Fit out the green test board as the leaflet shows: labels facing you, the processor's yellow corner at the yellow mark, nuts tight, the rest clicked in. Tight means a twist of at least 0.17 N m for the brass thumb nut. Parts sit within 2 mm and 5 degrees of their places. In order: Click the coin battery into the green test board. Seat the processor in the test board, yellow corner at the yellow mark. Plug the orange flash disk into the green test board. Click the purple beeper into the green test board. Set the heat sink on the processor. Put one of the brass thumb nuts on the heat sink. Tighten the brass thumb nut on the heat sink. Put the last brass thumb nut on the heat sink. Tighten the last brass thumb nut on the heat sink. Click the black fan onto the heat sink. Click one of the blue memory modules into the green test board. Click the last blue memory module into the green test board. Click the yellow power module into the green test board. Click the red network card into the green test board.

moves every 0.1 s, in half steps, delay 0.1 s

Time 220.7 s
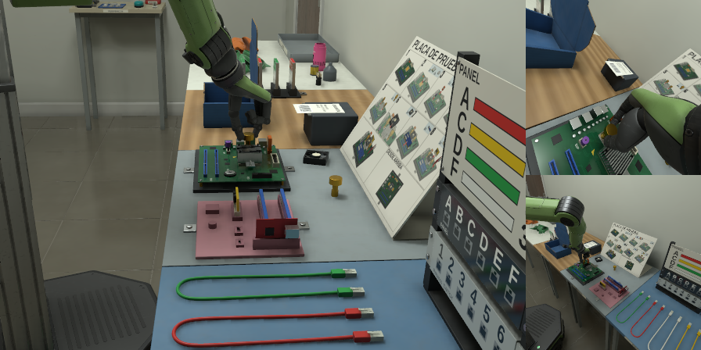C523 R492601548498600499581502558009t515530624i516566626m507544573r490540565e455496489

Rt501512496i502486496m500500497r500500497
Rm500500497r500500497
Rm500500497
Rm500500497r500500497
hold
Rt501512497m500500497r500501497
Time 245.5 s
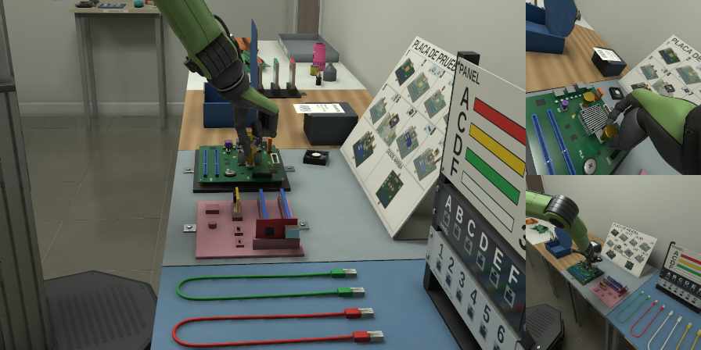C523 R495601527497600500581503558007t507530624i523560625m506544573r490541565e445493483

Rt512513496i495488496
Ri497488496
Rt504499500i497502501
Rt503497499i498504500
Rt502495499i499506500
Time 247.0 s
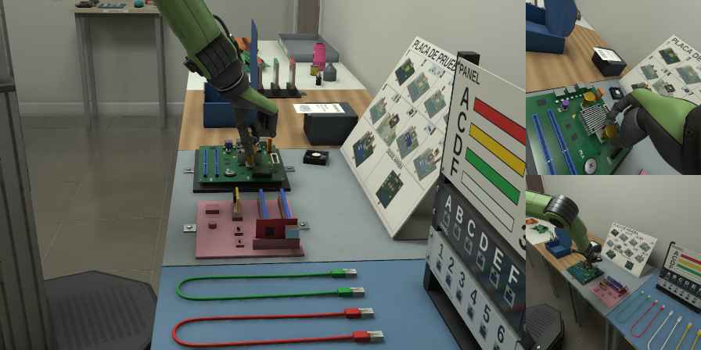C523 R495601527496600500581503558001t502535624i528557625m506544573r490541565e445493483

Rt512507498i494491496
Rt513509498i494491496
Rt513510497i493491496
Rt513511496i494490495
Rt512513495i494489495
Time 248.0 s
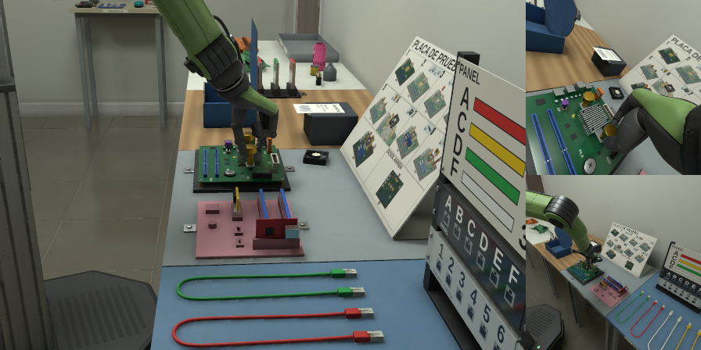C523 R495601527497600500581503558013t516526624i515564626m506544573r490541565e445493482

Rt494498500i505503500
Rt487502500i512498500
Rt483507500i515494500
Rt488509500i512492500
Rt497510500i503491499
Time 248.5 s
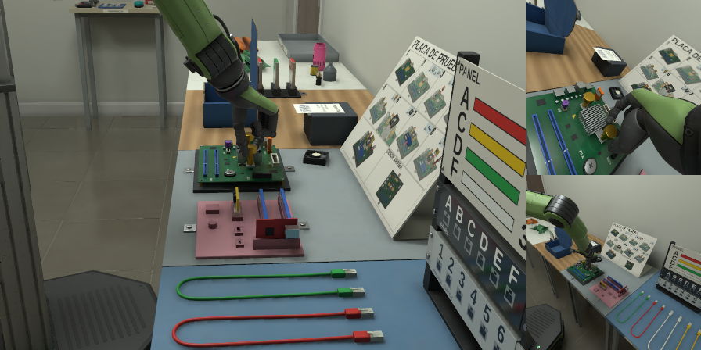C523 R495601527496600500581503558010t500528625i531562626m506544573r490541565e445493483

Rt506512499i495488497
Rt511513498i492486495
Rt512508499i494490496
hold
Rt512506499i494491496
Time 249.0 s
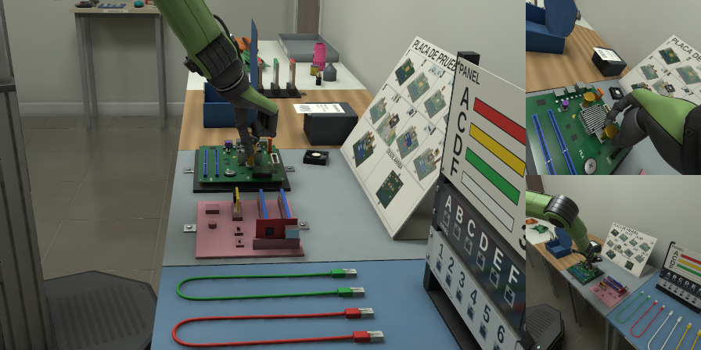C523 R495600527496600500581503558001t503535624i528557625m506544573r490541565e445493483

Rt512507498i493491496
Rt512509497i492491496
Rt513510496i493490495
Rt512512496i494489495
Rt511514496
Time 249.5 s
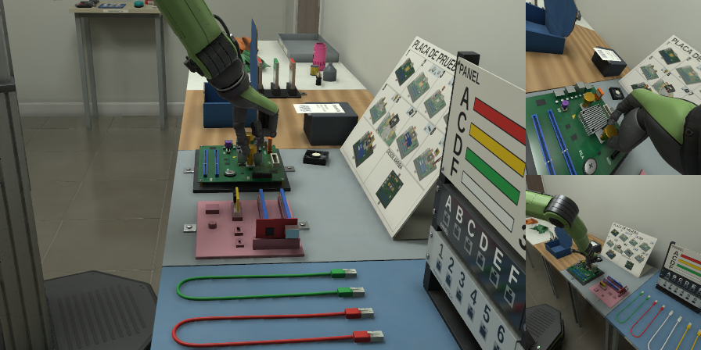C523 R495601527496600500581503558009t511529624i519561625m506544573r490541565e445493483

Rt509515496
Rt504499499i498502500
Rt502496499i498505500
Rt502495499i499506500
Rt497497500i503504500
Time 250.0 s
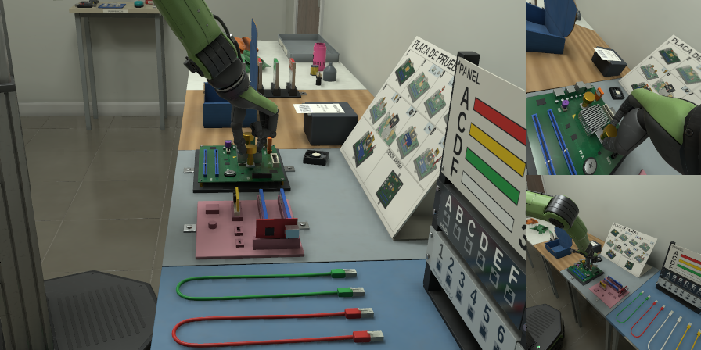C523 R495601527496600500581503558015t516525624i515566625m506544573r490541565e445493483

Rt490500500i510500500
Rt484505500i514495500
Rt485508500i514493500
Rt493509500i507492499
Rt502512500i498489498
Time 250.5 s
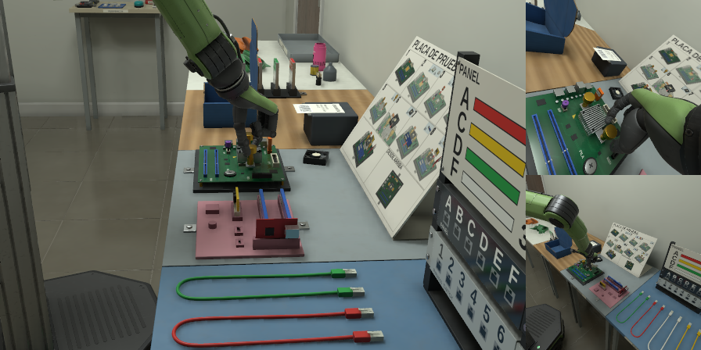C523 R495601527496600500581503558008t499530624i532561625m506544573r490541565e445493483

Rt510514499i493486497
Rt513509500i493489497
Ri494491497
Rt512507499
Rt512508498i494491496
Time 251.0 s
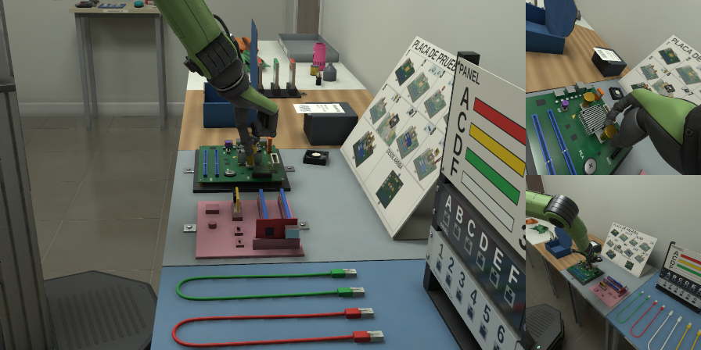C523 R495600527496600500581503558002t504533625i528557625m506544573r490541565e445493483

Rt512509497i493491496
Rt513510496i493491495
Rt513512496i494490495
Ri495489495
Rt510514496
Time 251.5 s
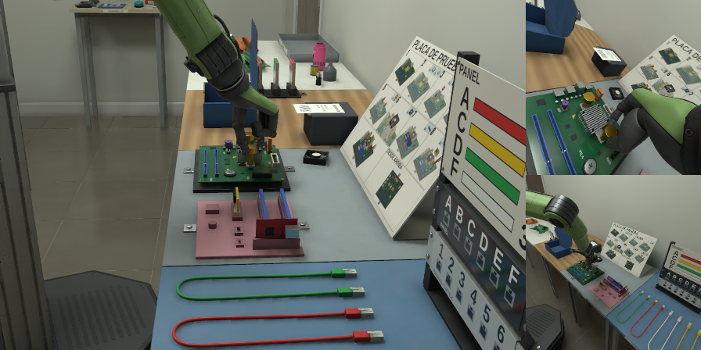C523 R495601527496600500581503558009t511528625i519561625m506544573r490541565e445493483

Rt505500499i496502500
Rt504497499i498504500
Rt503495499i499506500
Rt500497500i501505500
Rt492499500i507502500
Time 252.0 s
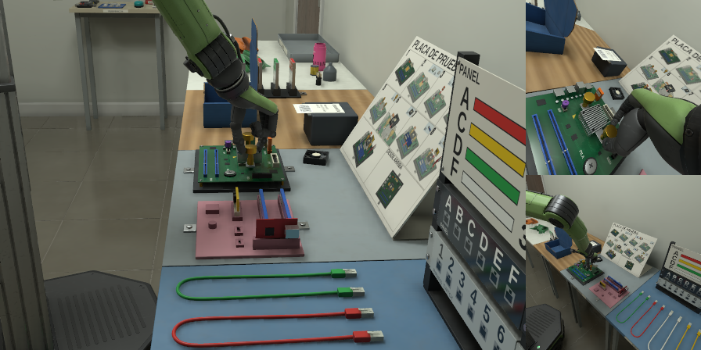C523 R495600527496600500581503558017t517524624i515567625m506544573r490541565e445493483

Rt485503500i513497500
Rt484507500i515493500
Rt489509500i509492500
Rt499511500i501490499
Rt507513499i494487497
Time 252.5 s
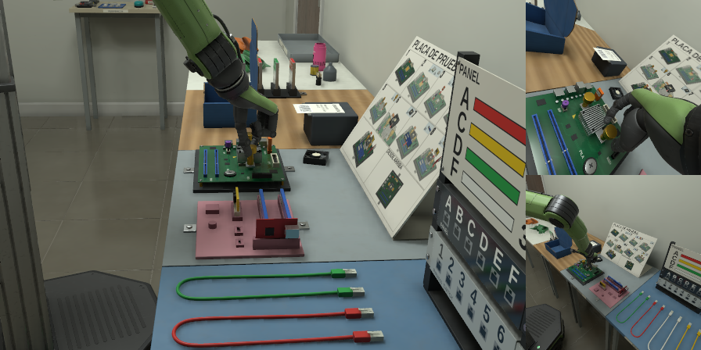C523 R495600527496600500581503558005t499532624i531559625m506544573r490541565e445493483

Rt511513498i492486496
Rt512507499i494491497
hold
Rt512507499i495491496
Rt512509498i494491496
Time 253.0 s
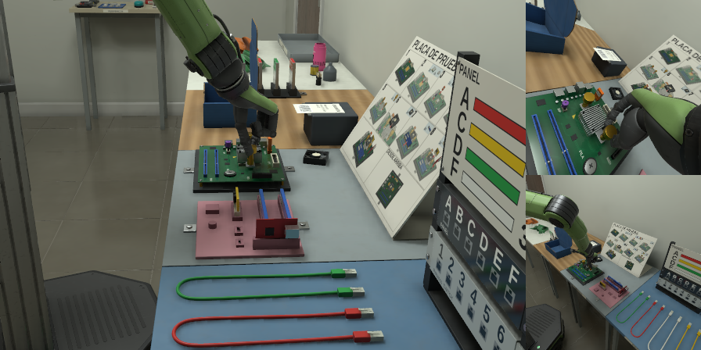C523 R495600527496600500581503558003t504533624i527557625m506544573r490541565e445493483

Rt513509497i494491495
Ri493491495
Rt512512496
Rt511513496i495489496
Rt510514496
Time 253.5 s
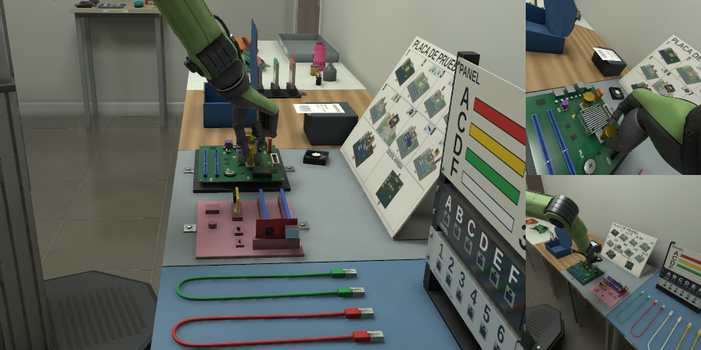C523 R495601527496600500581503558009t511529624i519561625m506544573r490541565e445493483

Rt504498500i498503501
Rt502495499i500506500
Rt500495500
Rt495497500i505503500
Rt489502500i510499500
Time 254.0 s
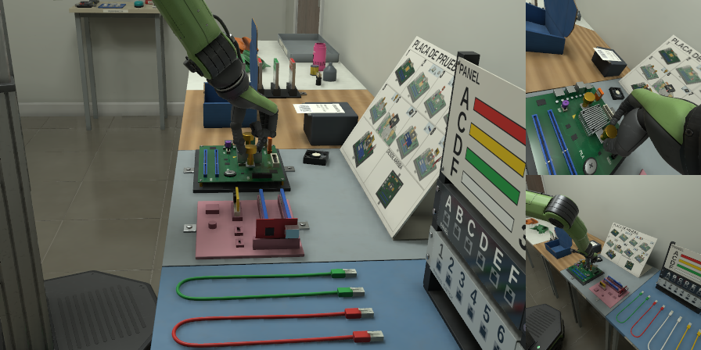C523 R495600527496600500581503558017t513523624i518567625m506544573r490541565e445493483

Rt485506500i513494500
Rt487508500i511493500
Rt496509500i504491499
Rt506512499i497489498
Rt511514498i492486496
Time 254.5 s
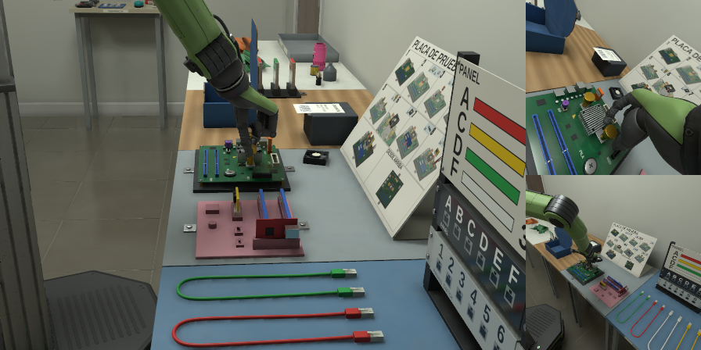C523 R495600527496600500581503558002t500534624i530557625m506544573r490541565e445493483

Rt512508499i493490497
hold
hold
Rt510508499i496491496
hold
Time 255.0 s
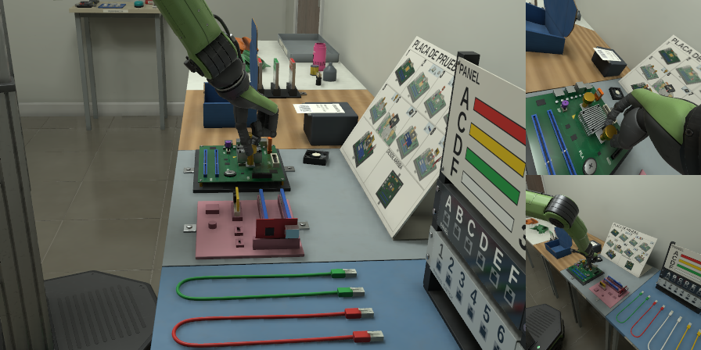C523 R495600527496600500581503558003t503533624i527557625m506544573r490541565e445493483

Ri496491496
Rt510509498
Ri495491496
hold
Rt500499500i500501500
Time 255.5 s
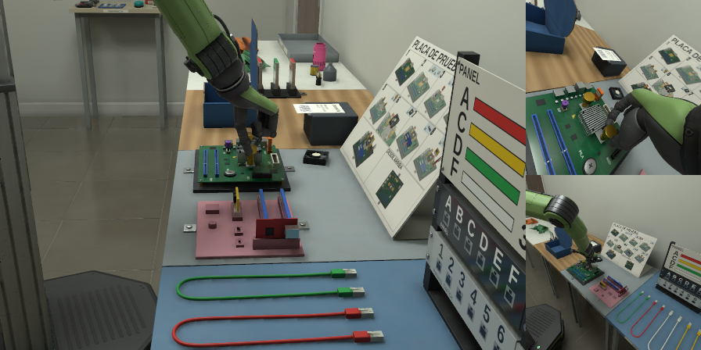C523 R495601527496600500581503558005t505532624i525559625m506544573r490541565e445493483

Rt498497500i503503500
Rt496496500i504504500
Rt497498500
Rt496500500i503500500
Rt496502500i503498500
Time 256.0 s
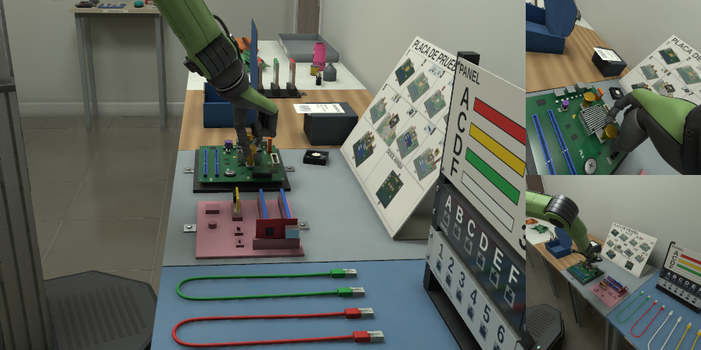C523 R495601527496600500581503558010t501528624i529563625m506544573r490541565e445493483

Rt497503500i504497500
Rt500504500i501496500
Rt505508500i496492499
Rt510512499i492488497
Rt511513498i492487496
